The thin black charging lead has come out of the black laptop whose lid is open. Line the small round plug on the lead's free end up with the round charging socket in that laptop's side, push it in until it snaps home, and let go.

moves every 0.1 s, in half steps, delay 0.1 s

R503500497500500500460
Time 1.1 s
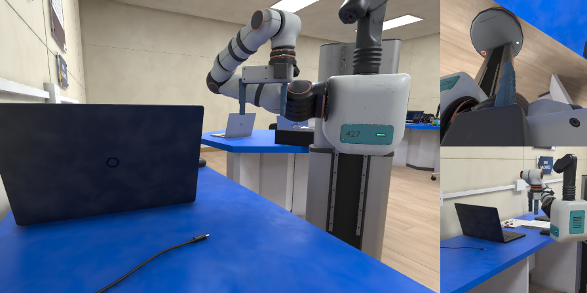C509 R538505409500600500406500533096e498478454

R494498485499506503460
R483496466498512505460
R468498444495526508467
R452504424493542515500
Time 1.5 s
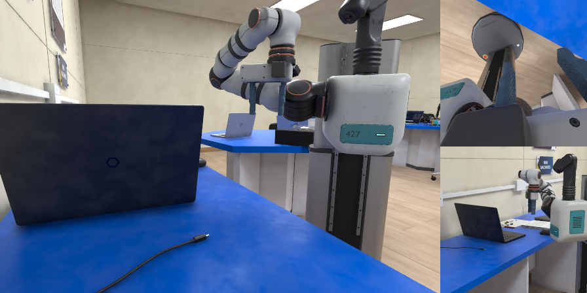C509 R535505405498600499408498540055e500474456

R443516427491554521500
R447530449491560521500
R451544471491564521500
R456552486493566522500
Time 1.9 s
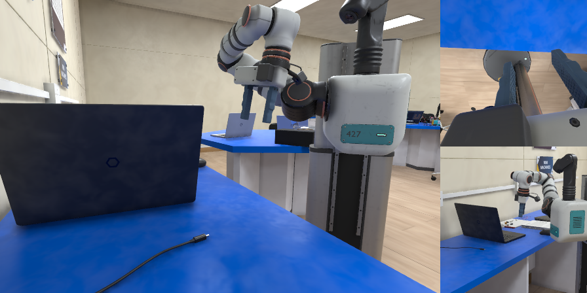C509 R523510392483599498433490573055e507461454

R466548495496558518500
R474538499497548516500
R482524498500530511500
R493510498500512504500
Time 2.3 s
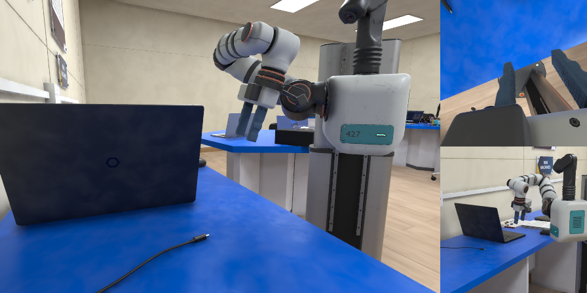C509 R515520391471596505469486594055e504460448

hold
hold
R504498499
hold
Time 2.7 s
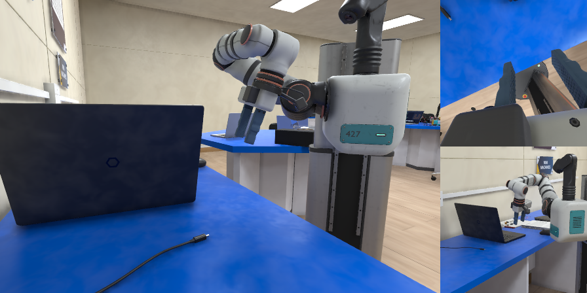C509 R515521391470595505472486595055e503460447

R501502497501502502460
R489516498496516508460
R475532496493532515460
R461548498489546523460
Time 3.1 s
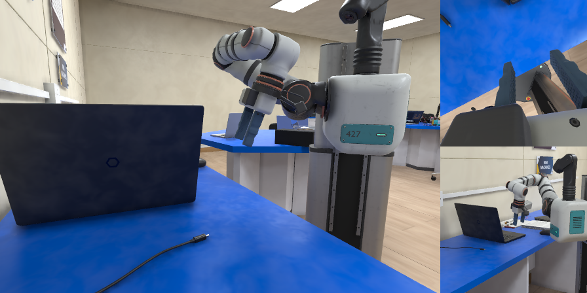C509 R513523391467594506481487597044e503460446

R452556503488556530468
R448560511487558533500
R449560519485556535500
R448564528486556537500
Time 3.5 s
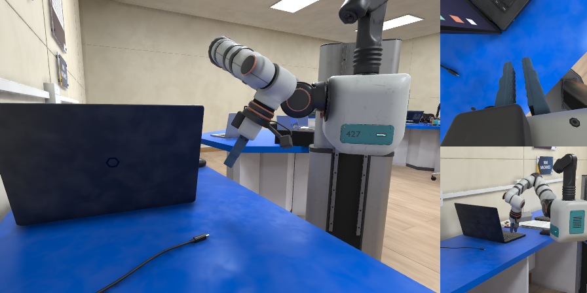C509 R502536393450585515524498597015e501459437

R449564536486556537500
R453562539485556540500
R454554538484552538500
R463538522490534525500
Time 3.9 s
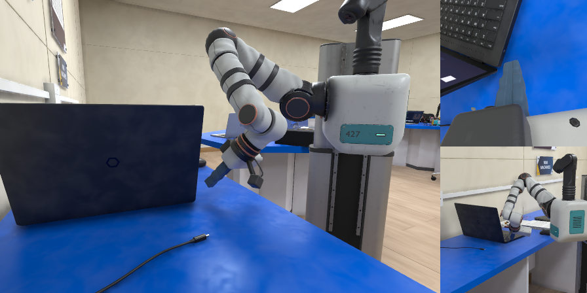C509 R490551401435570530559521578000e500459418

R467526510495518510500
R474514499
R479504491
R481500484
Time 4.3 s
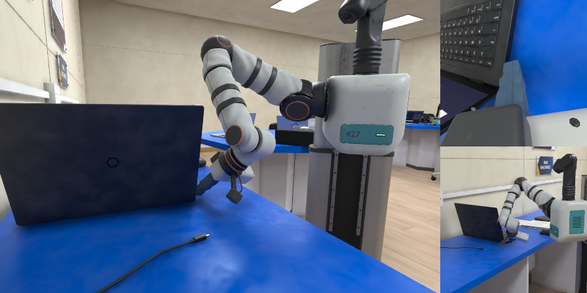C509 R482556403434566536567529569000e497465413

R482498481501500502500
R476498477
R477500479
R486500486
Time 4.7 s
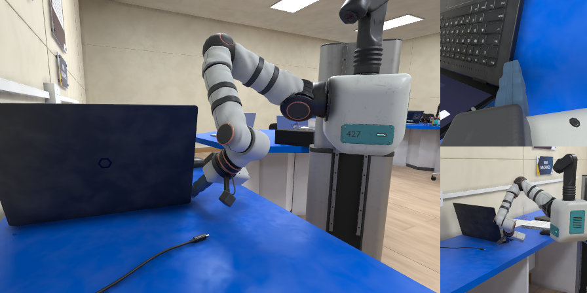C509 R479556399434566536567529568000e498465411

hold
hold
R506494500
R516488503500500500500
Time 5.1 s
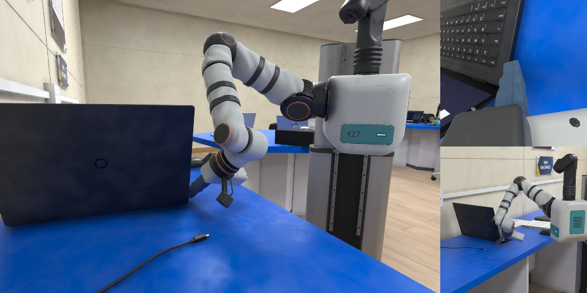C509 R478556399434566536567529568000e498464410

R519472499497506499500
R520456490494514496525
R531450475481526488500
R545452460466534483540
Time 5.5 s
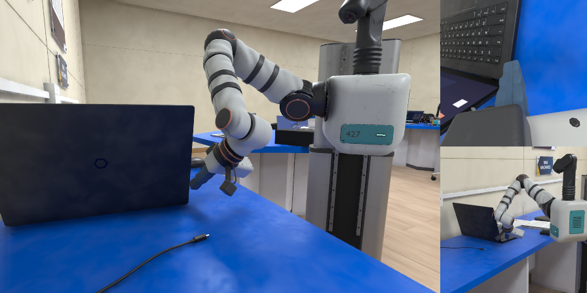C509 R482549397439570538573529562000e499461414

R548468446456536484540
R547488438449538485537
R541500432448540485500
R534506430449540485500
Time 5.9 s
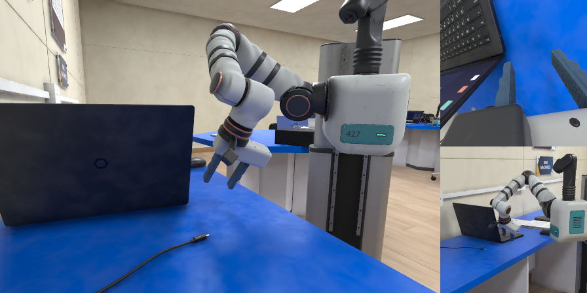C509 R492543385459587526590535527055e502456421

R529508429448540485500
R525508431446540488500
R522508432447540490500
R515508432448540492500
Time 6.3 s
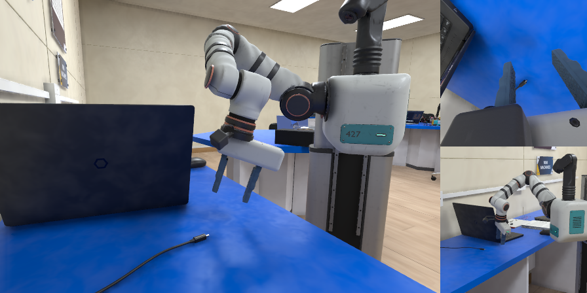C509 R497545370472596501595528485055e502456423

R509510433449542494500
R503512435449542494500
R497514439447540490500
R488516445449540489500
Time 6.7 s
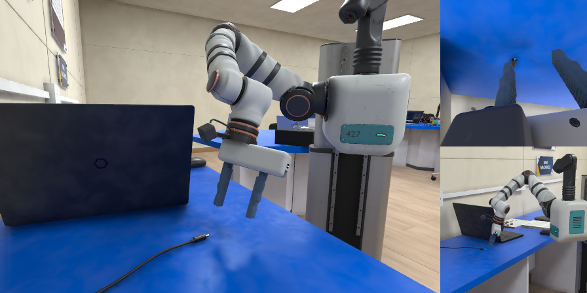C509 R498547356472592474584510447055e502455421

R486516456457534488500
R490514467467524491500
R496508482481512494500
hold
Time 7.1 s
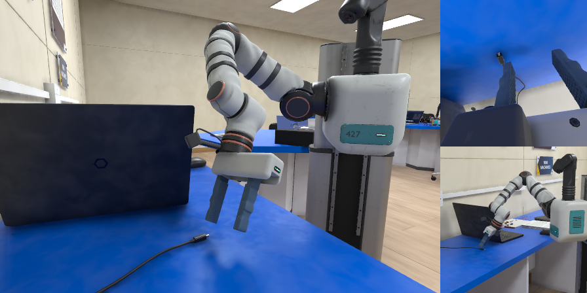C509 R495551348471585455570487430055e502456417

hold
hold
hold
hold
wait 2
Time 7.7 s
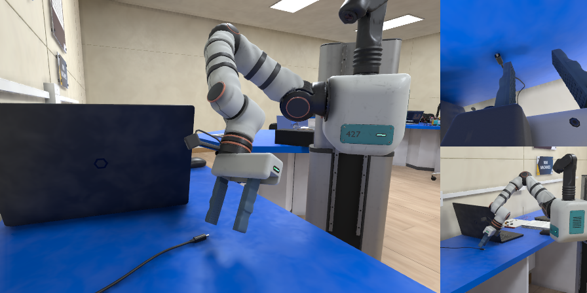C509 R495551347472584454570485430055e501457417

hold
R484506502499504509465
R463514505499506515500
R460520506499504515500
R464522507499504513500
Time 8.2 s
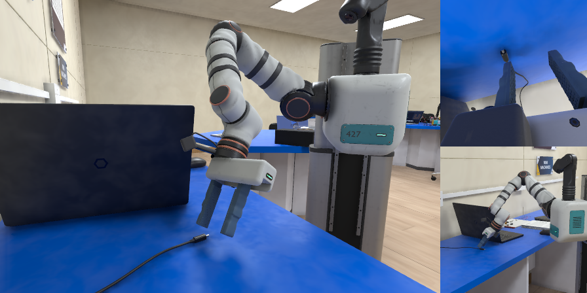C509 R490553348465582455569490428040e502456414

R481522505499504509500
R496520501
R502512499
R502504499
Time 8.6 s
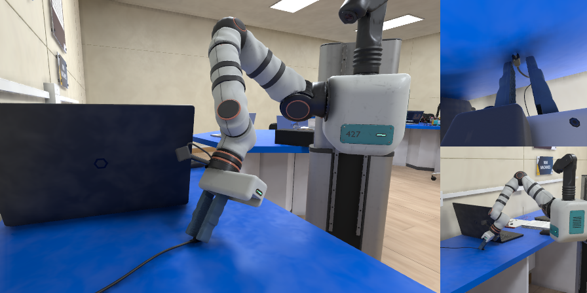C509 R486558349460580455568493427020e504456407

hold
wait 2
R503500501500500500480
hold
hold
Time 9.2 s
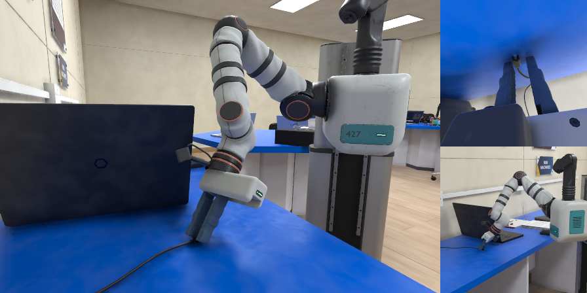C509 R486558349460580455568493427020e505456406

hold
hold
hold
hold
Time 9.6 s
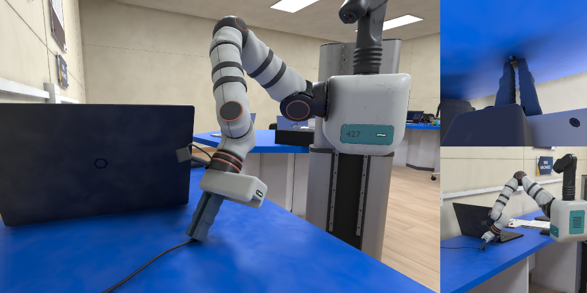C509 R486558349460580455568493427008e505456406

hold
R513484506508490504500
R526466512515480505500
R534452517519472506500
R539448518525466504500
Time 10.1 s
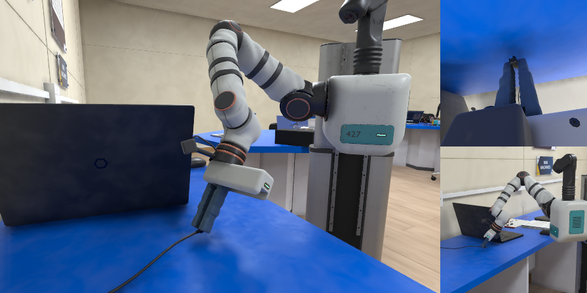C509 R489553351462582457575500434008e502456413

R539444518528458500500
R536442521529454498500
R531442527530450493500
R526442531530446493500
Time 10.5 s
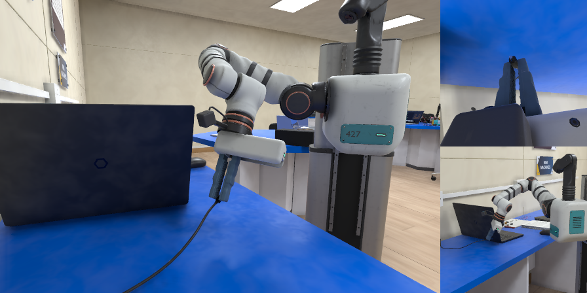C509 R497540355475590464592511463008e496466433

R519444534527444492500
R511444536525446493500
R505446541523446493500
R500450545521444492500
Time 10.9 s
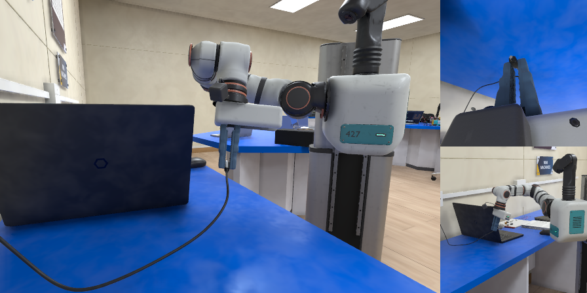C509 R500528363494597475599508507008e493478441

R493454545519442493500
R487460545517442494500
R483466545514442493500
R479472540512442491500
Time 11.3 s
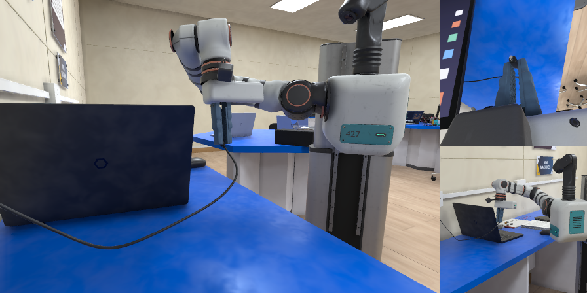C509 R498518373508599487587499550008e493482443

R475480535508442493500
R471486532505442492500
R469492526505440492500
R468498523504440492500
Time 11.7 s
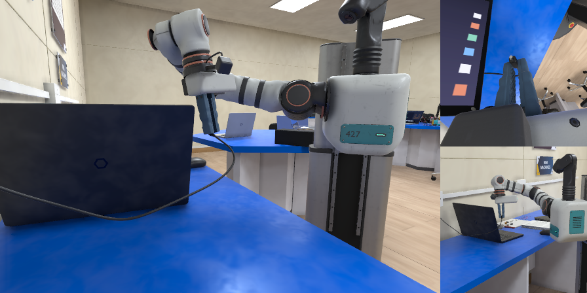C509 R492514380520598498556491583008e493482443

R466508519500442489500
R466520517498442488500
R469540520498442484500
R477558524501446478500
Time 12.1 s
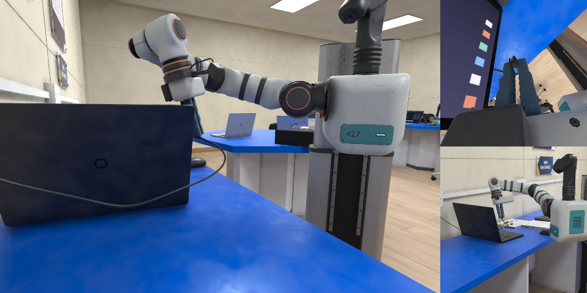C509 R485517384528596508513488599008e493477441

R487576528501454474500
R497590533502462471500
R508596538504472471500
R514592537505480474500
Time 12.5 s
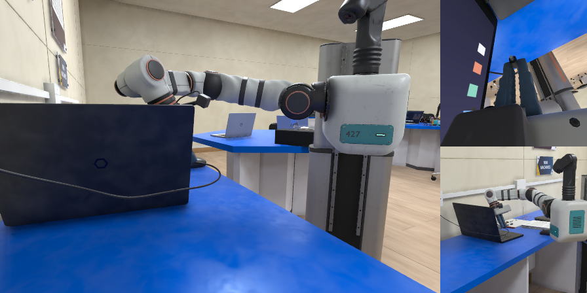C509 R482535391544588520477489597008e491483438

R515578535506486481500
R514564531505492485500
R510548522504496492500
R506536515501498497500
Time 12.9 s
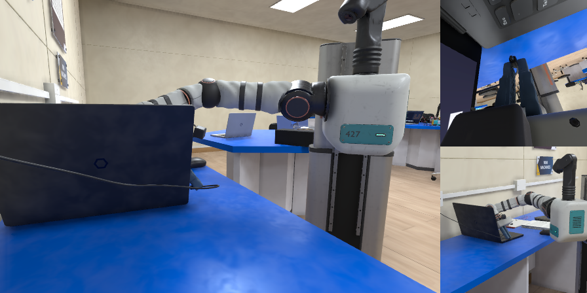C509 R485552398555579527467490594008e490489437

R501522508
R497514503499500503500
hold
hold
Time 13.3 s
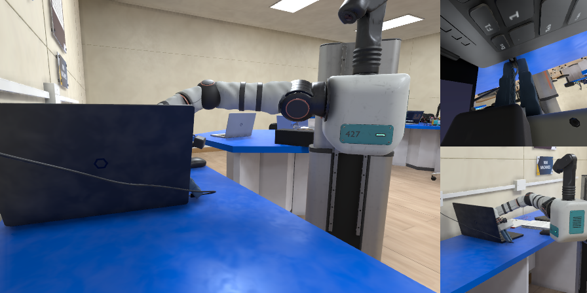C509 R485557400554579527467491594008e490490436

hold
R503500501
hold
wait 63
R499500498
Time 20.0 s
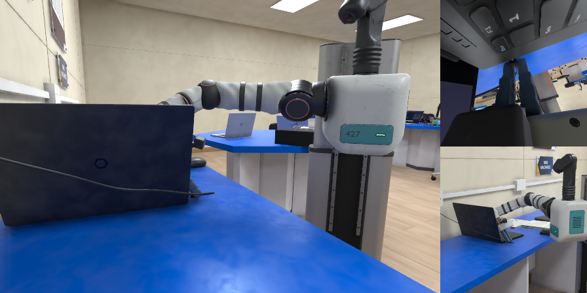C509 R485557400554579527467491594008e490490436

R495500498
R492500496
R492500495
R492500496
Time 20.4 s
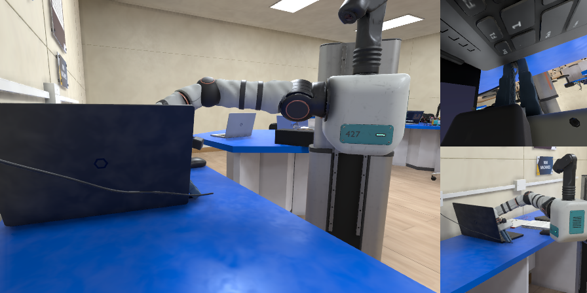C509 R483557399554579527467491594008e490488434

R492498496
R492498496
R492500496
R490500497
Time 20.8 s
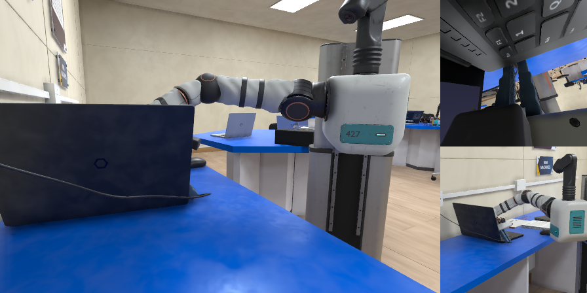C509 R482557399555579527467491594008e490486430

hold
hold
R497500499
R500500500
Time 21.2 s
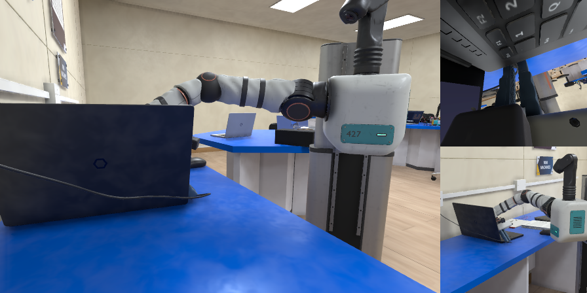C509 R481557398555579527467491594008e490486430

R504500500
R507500502
hold
hold
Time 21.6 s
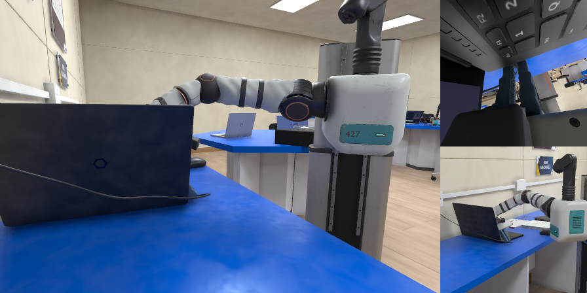C509 R481557398554579527467490594008e490486431

R507500502500500500524
hold
hold
hold
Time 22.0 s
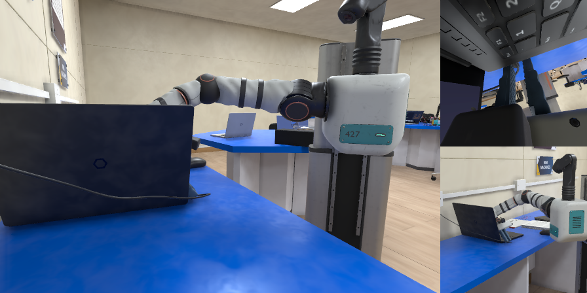C509 R482557398554579527467490594026e490486431

R500496500
R497482497
R491464493
R477440496504502500500
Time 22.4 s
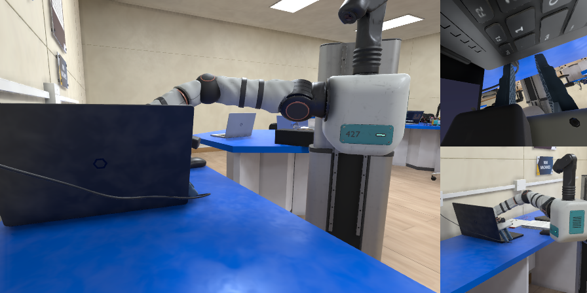C509 R482555398555579527467491594032e490486431

R467426502508506499500
R466432506507506497500
R474448505506504498500
R488472502504502499500
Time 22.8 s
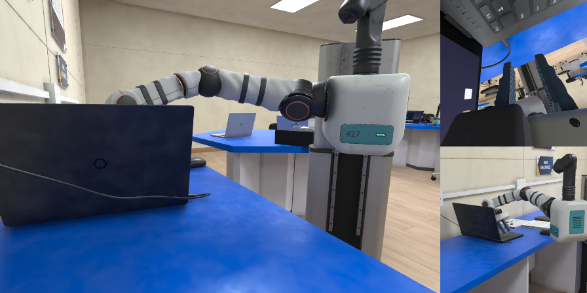C509 R475541398556578529470487594032e490481427

R499490503
R503498501
hold
hold
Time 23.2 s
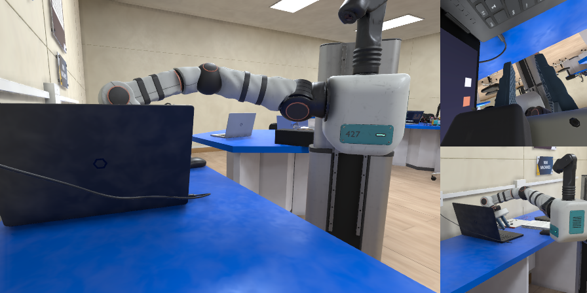C509 R473538398557577529471486595032e491480425

hold
hold
hold
hold
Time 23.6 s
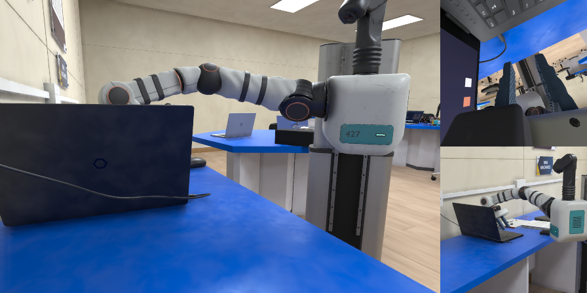C509 R473538398557577529471486594032e491480425

hold
hold
hold
hold
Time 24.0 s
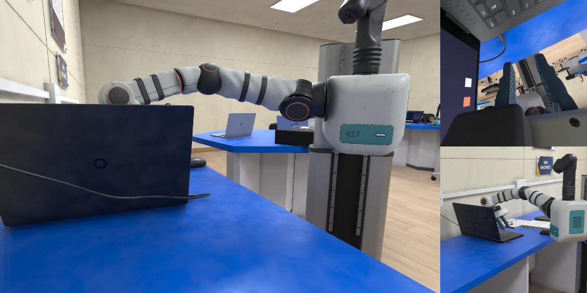C509 R473538398557577529471486594032e490480425

done
